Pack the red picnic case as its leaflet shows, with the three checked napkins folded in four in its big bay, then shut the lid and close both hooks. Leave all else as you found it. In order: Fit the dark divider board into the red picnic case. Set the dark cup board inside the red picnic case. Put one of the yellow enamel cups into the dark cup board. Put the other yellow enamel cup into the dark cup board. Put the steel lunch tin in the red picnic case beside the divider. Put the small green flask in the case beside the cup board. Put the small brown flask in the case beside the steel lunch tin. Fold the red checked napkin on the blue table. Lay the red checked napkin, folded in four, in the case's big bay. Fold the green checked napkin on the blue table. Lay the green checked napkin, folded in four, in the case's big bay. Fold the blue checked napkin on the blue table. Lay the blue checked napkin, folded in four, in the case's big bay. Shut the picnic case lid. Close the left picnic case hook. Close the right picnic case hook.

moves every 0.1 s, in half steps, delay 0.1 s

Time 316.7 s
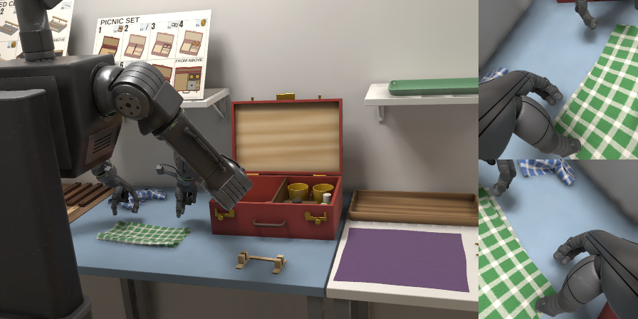C517 R441655624482596477488521597057t512504605i520574606m505574606r492534555l482533550e485607544 L399655633493597475426478436057t513496605i520426605m505426605r492466555l482466549e315598602

R470500502515458494500 L508500456512542492500
R470500502515458494500 L508500456512542492500
R468500503513456494500 L508500454513542494500
R468498503513456496500 L508502456513542494500
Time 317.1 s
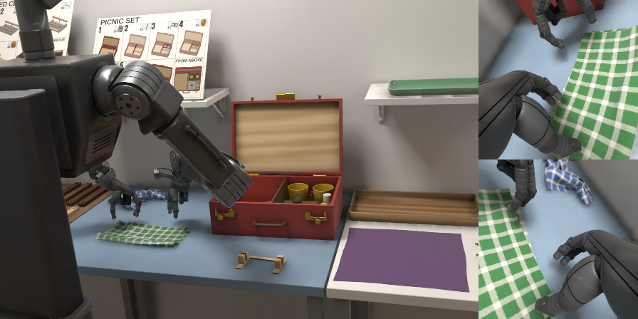C517 R437655625490598481467515593057t512504605i520574606m505574606r492534555l482533550e485606546 L400655627492598484413485453057t513496605i520426605m505426605r492466555l482466549e312597602

R470500502513456496500 L508502456513542494500
R470500502515456496500 L508504456512542492500
R470502502513458496500 L511504457510542493500
R470504502513458496500 L513506459510544493500
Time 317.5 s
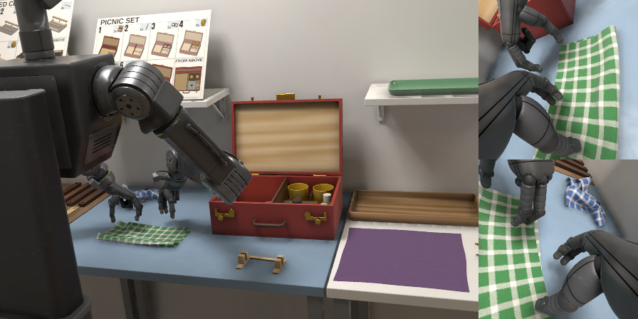C517 R432655626497599487446509584057t512504605i520574606m505574606r492534555l482533550e485605549 L402656621493599492404491473057t513496605i520426605m505426605r492466555l482466549e311596602

R468506503512456497500 L514508461509544493500
R468510503512456499500 L517510464507544494500
R466514503510456499500 L519512465505544495500
R466516503509456502500 L522516469503544495500
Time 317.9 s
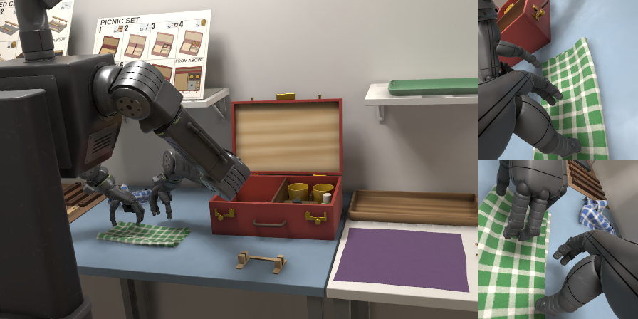C517 R428657627501600493428505570057t512504605i520574606m505574606r492534555l482533550e484604553 L404657616495600498400495496057t513496605i520426605m505426605r492466555l482466549e312596603

R466520503509456502500 L525518470502544493500
R466522505507456502500 L526520474500544494500
R466522505507458502500 L524518475498540494500
R470520504505462503500 L523516479499536496500
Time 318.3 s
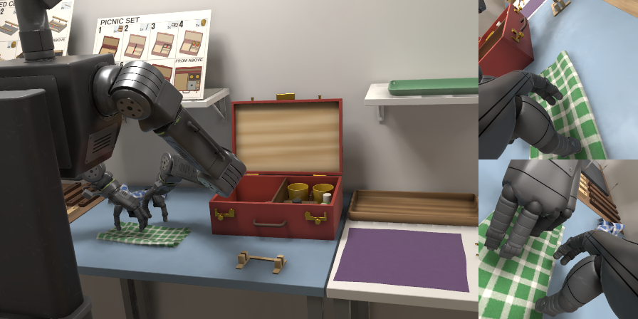C517 R422660628501600497414502551057t512504605i520574606m505574606r492534555l482533550e480604557 L408660611498600500402498520057t513496605i520426605m505426605r492466555l482466549e317596606

R476514503504470501500 L518512482499528498500
R484510501502480501500 L513508486501520498500
R491504498502488499500
R496500499 L503502495
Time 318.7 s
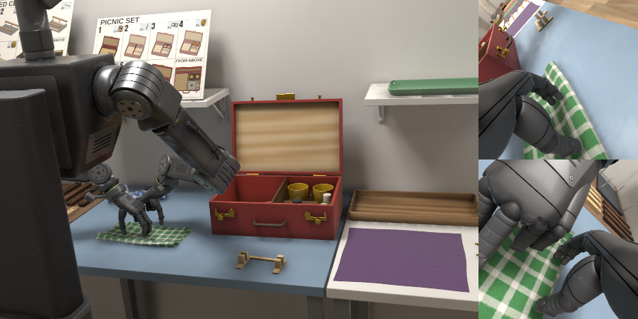C517 R419663629501600500407501537057t512504605i520574606m505574606r492534555l482533550e478604560 L410662609499600500406499534057t513496605i520426605m505426605r492466555l482466549e320596607

L501500498500502500500
L499500498
hold
hold
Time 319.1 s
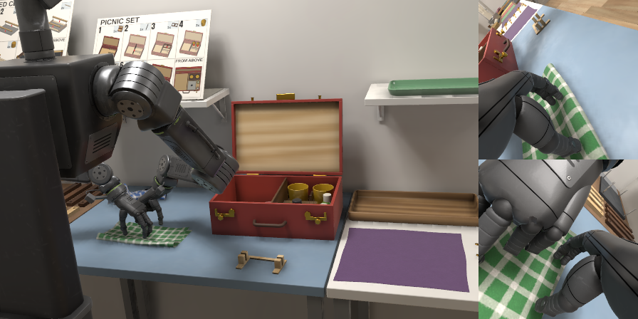C517 R418663629501600500406501535057t512504605i520574606m505574606r492534555l482533550e477603561 L411663609500600500406499535057t513496605i520426605m505426605r492466555l482466549e320596607

hold
hold
hold
R499498496
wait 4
R499500498 L499500496
R501502498 L499502496
R501506498 L501506498
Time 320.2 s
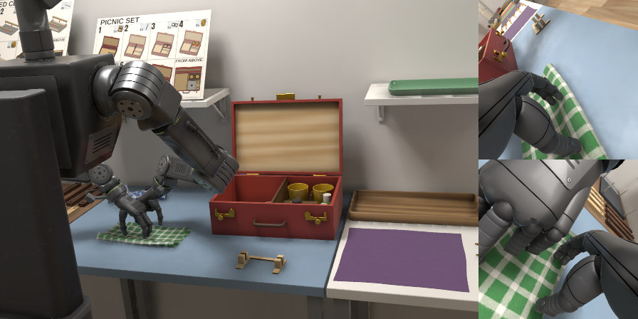C517 R418663629501600500407501535057t512504605i520574606m505574606r492534555l482533550e477603561 L411663608500600500406499535057t513496605i520426605m505426605r492466555l482466549e320596607

R501510498501500502500 L501510498
R499514498 L501514498
R499516498 L501516498
R501516498 L499516498
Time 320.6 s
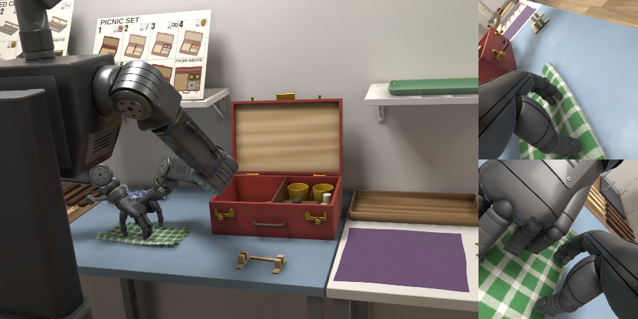C517 R418664629500600500407500536057t512504605i520574606m505574606r492534555l482533550e477604560 L411664608500600500406500535057t513496605i520426605m505426605r492466555l482466549e321597606

R501514498 L499514498
R501512498 L501510498
L501508498
hold
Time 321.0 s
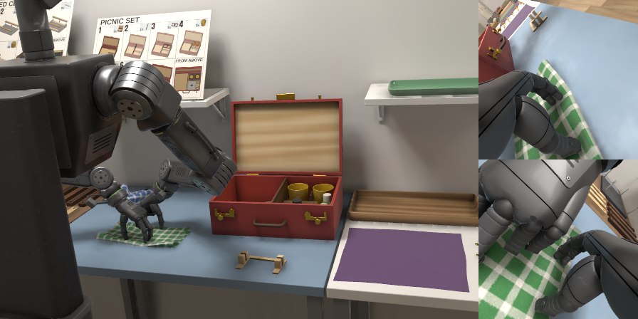C517 R418666629500600500406500535057t512504605i520574606m505574605r492534555l482533550e476604560 L411667608500600500406500535057t513496605i520426605m505426605r492466555l482466549e322598606

R501504498500500500500
Li500499500
hold
Rm500501500 Lm500499501
hold
Rt500502500i500498500m500497501 Lt500497500i500502500m500502501l501501501
Rt500504500i500496500m500495501 Lt500495500i500505500m500505500
Rm500495500
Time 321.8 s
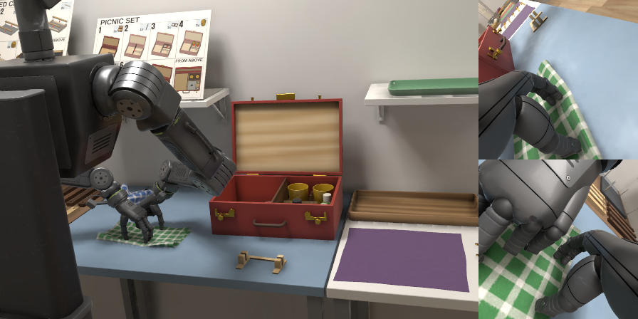C517 R418667629499600500406499535056t512504605i520573606m505573605r492534555l482533550e476604560 L411667608500600500406500535055t513495605i520427605m505427605r492466555l482467549e322598606

Rt500504500i500496500m500495500 Lt500495500i500505500m500505500
Rt500504500i500496500m500495500 Lt500495500i500505500m500505500
Ri500496500m500495500 Li500505500m500505500
Rt500504500i500495500m500495500 Lt500495500i500505500m500505500
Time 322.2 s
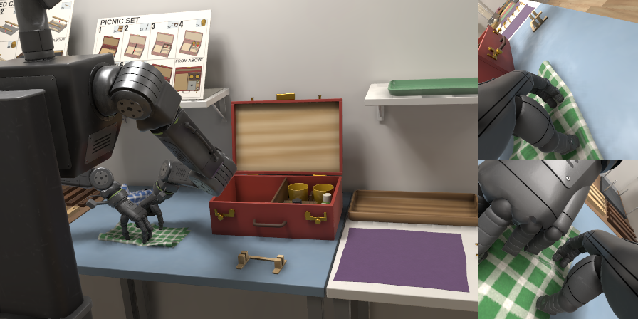C517 R418666629499600500406499535048t512508605i520568606m505568605r492534555l482533550e476604560 L411667608500600500406500535045t513490605i520432605m505433605r492466556l482467550e322598606

Rt500504500i500495500m500495500 Li500505500m500504500
Rt500504500i500495500m500495500 Lt500496500i500505500m500504500
Rt500504500i500494500m500495500 Lt500496500i500505500m500504500
Rt500505500i500494500m500495500 Lt500495500i500505500m500504500
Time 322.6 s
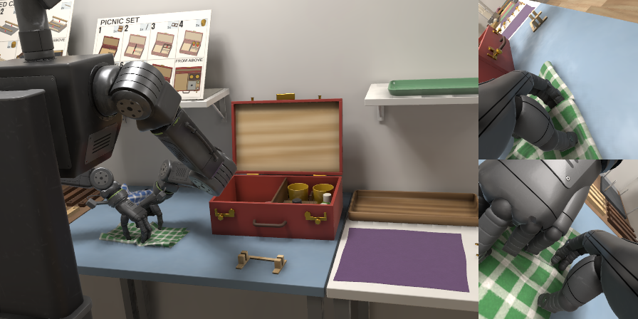C517 R418666629499600500406499535039t512511605i520563606m505562605r492534555l482533550e476604560 L411667608500600500406500535037t512487605i520437605m505438605r492466556l482467550e322598606

Rt500505500i500494500m500495500 Li500505500m500504500
Rt500505500i500494500m500495500 Lt500495500i500505500m500504500
Rt500505500i500494500m500495500 Lt500495500i500505500m500504500
Rt500505500i500494500m500495500 Lt500495500i500505500m500504500
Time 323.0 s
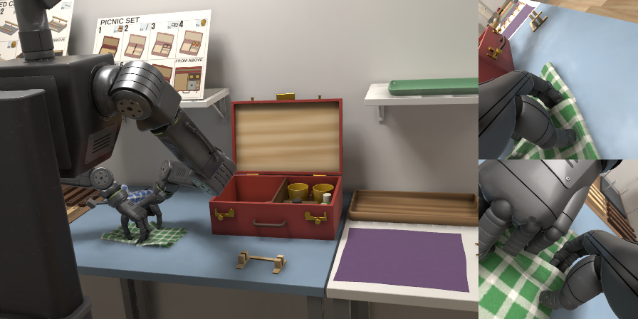C517 R418666629499600500406499535028t512515605i520556606m505556605r492534555l482533550e476604560 L411667608500600500406500535027t512483605i520443605m505443605r492466556l482467550e322598606

Rt500506500i500494500m500495500 Lt500495500i500505500m500504500
Rt500506500i500494500m500495500 Lt500495500i500505500m500504500
Rt500506500i500494500m500495500 Lt500494500i500505500m500504500
Rt501507500i500493500m500495500 Lt500494500i500505500m500504500
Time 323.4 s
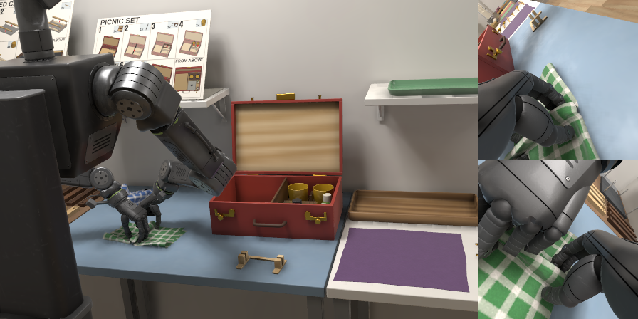C517 R418666629500600500406500535015t512521605i520548606m505549605r492534555l482533550e476604560 L411667608500600500406500535016t512477605i520449605m505448605r492466556l482467550e322598606

Rt501507499i500493499m500495500 Lt500494500i500505500m500504500
Rt500507499i499493498m500495500 Lt501494500i500505500m500504500
Rt500506500i499494498m500495500 Lt501494499i500505500m500504500
Rt500505500m500495500 Lt501493499i500505499m500504500
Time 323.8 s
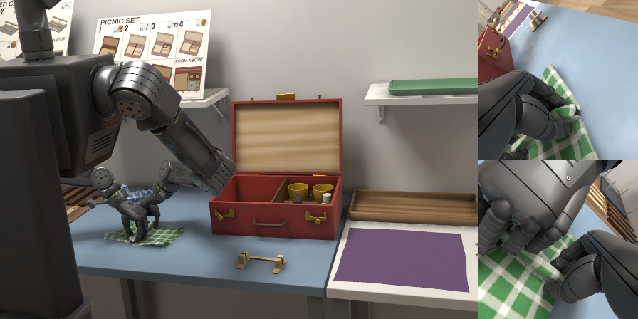C517 R418666629500600500406500535003t513526605i520541605m505544605r492534555l482533550e476604560 L411666608500600500406499535006t512472605i520454606m505453605r492466556l482467550e322598606

Rt500503500m500495500 Lt500493499i500505499m500505500
Rt500508498i499499500m500497499 Lt500497500i500505499m500505500
Rt501516495i498495498m499494496r500500498l500500499 Lt500499500m500506500
Rt502524491i496490496m498491494l501500498 Lt501492498i498503499m500503499
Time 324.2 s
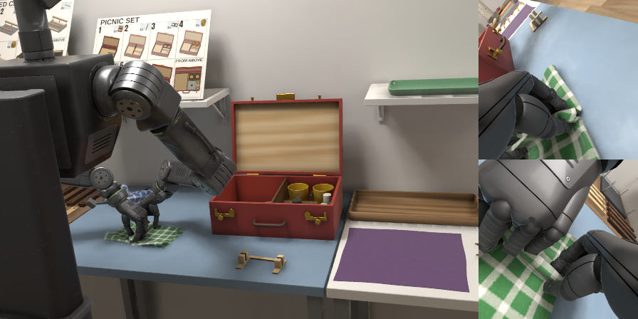C517 R418666629500600500406500535002t513527605i520541605m506541605r492534555l482533550e476604560 L411666608500600500406500535003t512472605i521458606m505456606r492466556l482467550e322598606

Rt503525490i496489495m498490494r500500497 Lt502482495i497506498m499506497r500500498l500500499
Rl501501498 Lt503474491i496510496m499509494l500500498
Rr500500498l500500498 Lt503473489i496512495m499511494r500500497
Rr500500498l500500498 Ll501500498
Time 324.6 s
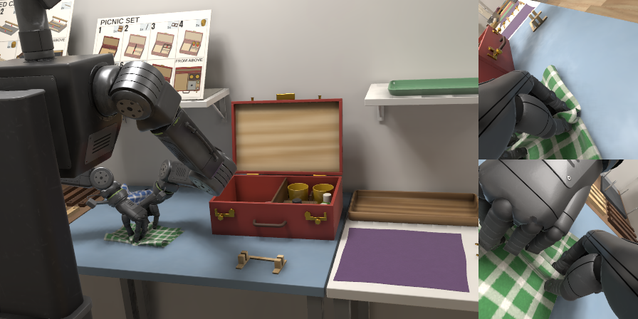C517 R418666629500600500406500535000t513528605i518541605m507541605r492534552l483533547e476604560 L411666608500600501406500535000t512471606i520458606m506457605r492466554l482467548e322598606

Rr500500498l500500498 Lr500500498l501500498
Ri499489495r500500498 Lr500500498
Rr500500498l500501498 Lt505474489r500500498l500500498
Rr500501498 Lr500500498
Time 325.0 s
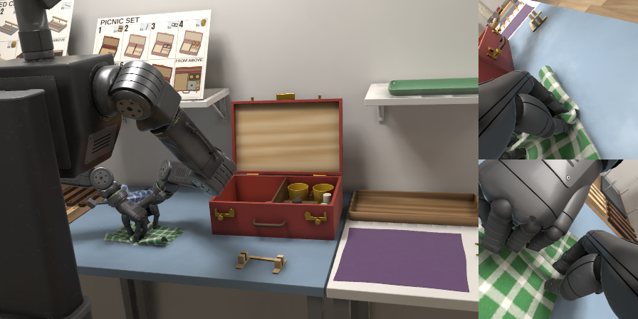C517 R418666629500600500406500535000t512528605i517541605m507541605r492534549l482534544e476604560 L411666608500600500406499535000t510470605i517458606m502458605r492466550l482467545e322598606

Lr500500498l500500498
Rl500501499 Lr500500498
Rr499501499 Lr500499498l500499499
Ll500499499
L500504500
R502498499r500501499 L500498500r499499499l500499499
R502492499 L500492500
R502476499 L500476500
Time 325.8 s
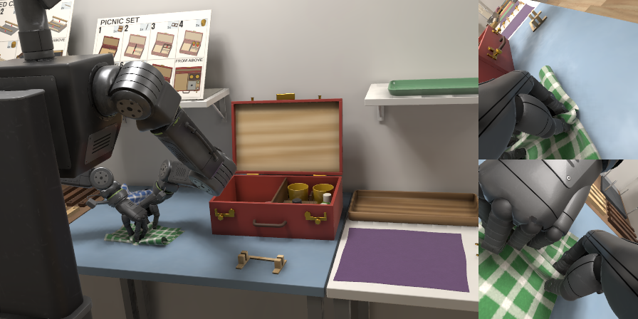C517 R419666629500600500406500535000t512528605i517541605m507541605r491536547l482535543e476604560 L411666608499600500406499535000t510470605i517458605m502458605r491465548l482465543e322598606

R499460498 L499458498r500499499
R499442496 L499442496i499512495
R499432496 L499432496
R499426498 L499426498
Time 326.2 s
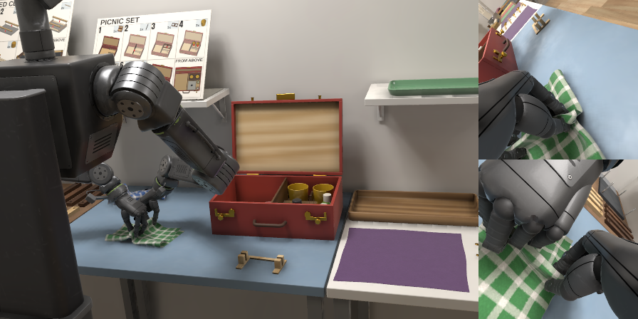C517 R419661629500600500407500536000t512528605i517541605m507541605r492536547l482535543e479603560 L411660608500600500406499535000t510470605i517458605m502457605r491464547l482465543e320596608

R501424498 L501424498
R501424498 L503424497e492470523
R504424499500498500500 L505424496
R506424498 L509422495500498500500
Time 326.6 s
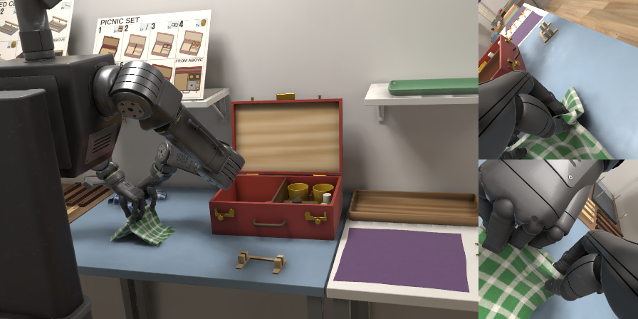C517 R419649629500600500406500535000t512528605i517541605m507541605r492536547l482535543e483600561 L411649608500600501406499535000t510470605i518458605m502457605r491464547l482465543e318591611

R507424496 L511424495
R509424495500496500500 L513424494500496500500
R511424495 L517426493
R512424497500494500500 L519426493500496500500
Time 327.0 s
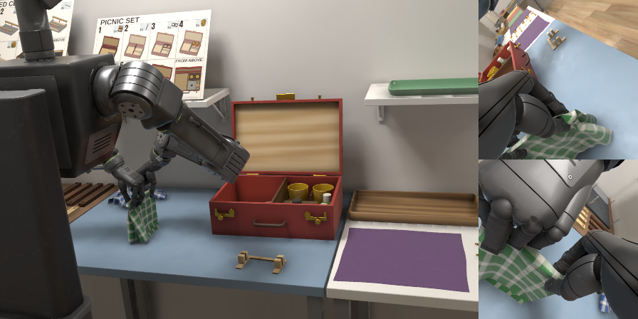C517 R420637628500600500406500534000t512528605i517541605m507541605r492536547l482535543e486596563 L413637608500600501406499534000t510470605i518458605m502457605r491464547l482465543e319588614

R513424496e523466516 L521426494500496500500
R515426496500494500500e528458519 L523426493500494500500
R515426494e533446522 L523426493
R515426496498494501500e536440523 L524426491499494498500
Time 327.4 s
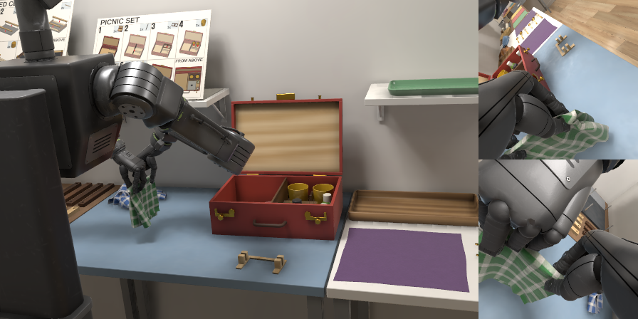C517 R422626628500600501405500532000t512528605i517541605m507541605r492536547l482535543e490591565 L416626607500600501405499532000t510470605i518458605m502457605r491464547l482465543e322585617

R515426496e536436523 L523426492
R513430494498494501500e533436522 L521432492500496500500
R513438494e530438518 L519438495500496500500
R509452495500496500500e522452512 L515454494
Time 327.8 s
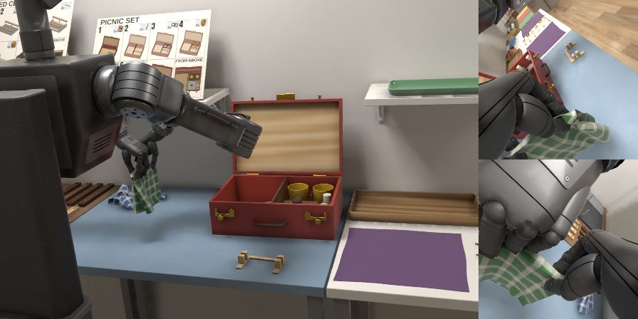C517 R424615628500600500404500529000t512528605i517541605m507541605r492536547l482535543e496581568 L420615606500600501404500529000t510470605i518458605m502457605r491464547l482465543e326582620

R507466496 L511466495
R503478497
L501490498
hold
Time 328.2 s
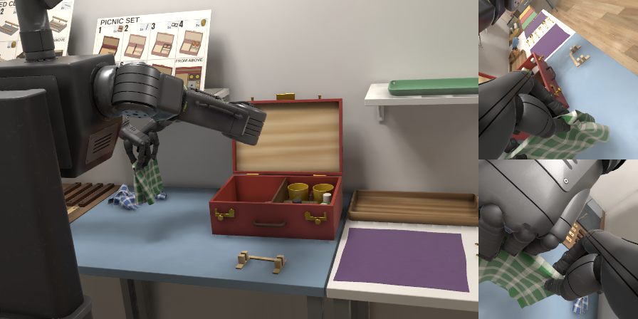C517 R426610627500600500404500528000t512528605i517541605m507541605r492536547l482535543e498577569 L422610606500600500404500528000t510470605i518458605m502457605r491464547l482465543e328581621

hold
hold
hold
hold
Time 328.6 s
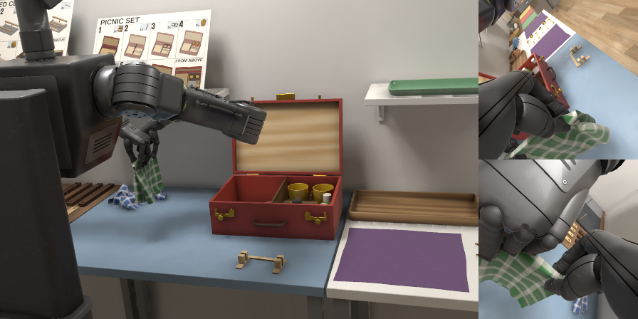C517 R426609627500600500404500528000t512528605i517541605m507541605r492536547l482535543e498577569 L422609606500600500404500528000t510470605i518458605m502457605r491464547l482465543e328580621

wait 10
B502497500
B507489500
B516476500
B524463500
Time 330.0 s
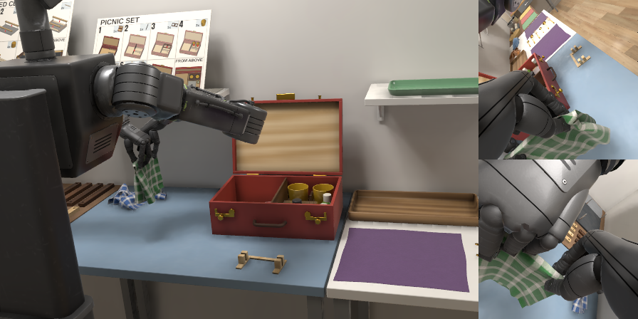C517 R427609628500600500404500528000t512528605i517541605m507541605r492536547l482535543e503577570 L423609607501600500404500528000t510470605i518458605m502457605r491464547l482465543e333581623

B530454500
B532450500
B532451500
B528456500
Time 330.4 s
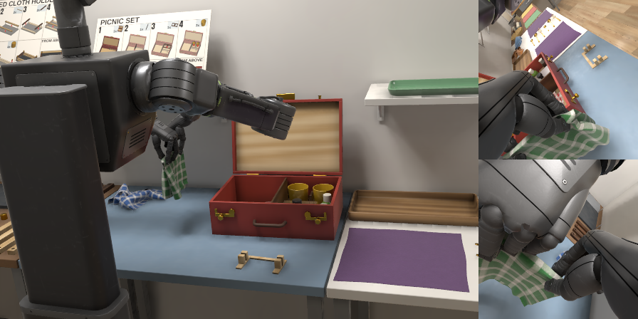C517 R454610635499600500404499528000t512528605i517541605m507541605r492536547l482535543e525577576 L450610614500600500404500528000t510470605i518458605m502457605r491464547l482465543e355581629

B522466500
B514479500
B505492500
hold
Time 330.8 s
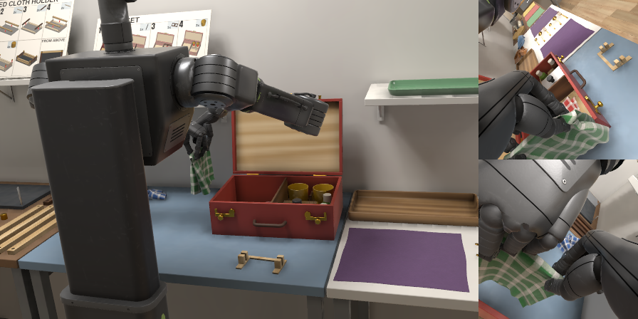C517 R466610638499600500404499528000t512528605i517541605m507541605r492536547l482535543e537577580 L462610617499600500404499528000t510470605i518458605m502457605r491464547l482465543e366580632

hold
hold
hold
R507502502
